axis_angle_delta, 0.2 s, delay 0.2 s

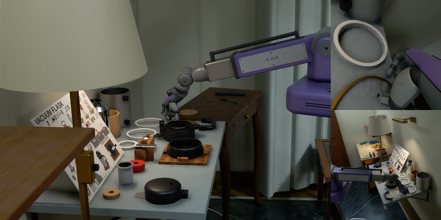R 683 95 10, -10 4 -99, 94 -33 -11, 3, tips 18 32 104, 18 64 104, 6 36 87, -9 31 78, -19 32 71. Base. Camera -424 1931 694, 50 -82 -28, -86 -52 -4

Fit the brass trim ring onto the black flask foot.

position: 0.1 -0.1 -1.2; rotation: -0.66 0.35 0.66 0.8; gripper: 0.3; thumb: 0.0 0.0 0.0; index: 0.0 0.0 0.0; middle: 0.1 0.0 0.0; ring: 0.0 0.0 -0.1; little: 0.1 0.1 0.0
